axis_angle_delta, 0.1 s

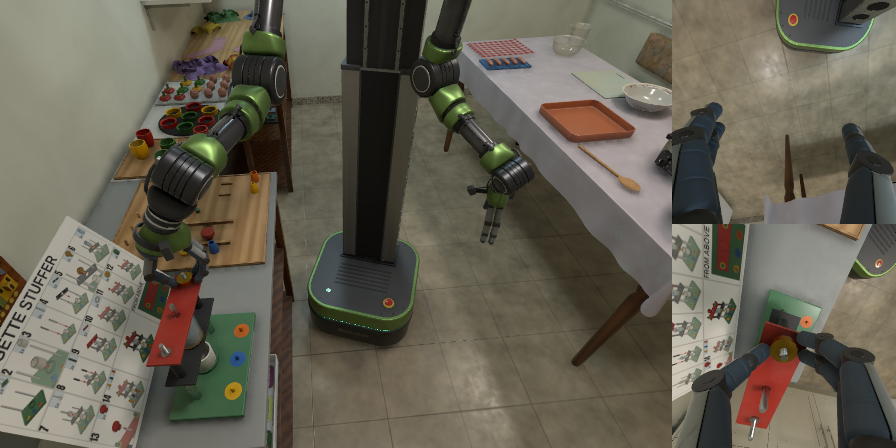R 706 -247 228, -1 1 -100, -68 74 1, 29, tips 0 -24 145, 12 23 147, -12 23 147. L 170 390 24, 0 0 -100, -100 0 0, 126, tips 0 75 145, 12 -74 147, -12 -74 147. Base. Camera 1054 168 809, -68 -20 -70, -26 97 -2

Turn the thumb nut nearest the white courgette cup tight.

right position: 0.0 -0.1 0.0; rotation: -0.01 -0.02 1.00 28.8; gripper: 3.1; thumb: 0.0 0.0 0.0; index: 0.0 0.1 0.0; middle: 0.0 0.1 0.0
left position: 0.0 0.0 0.0
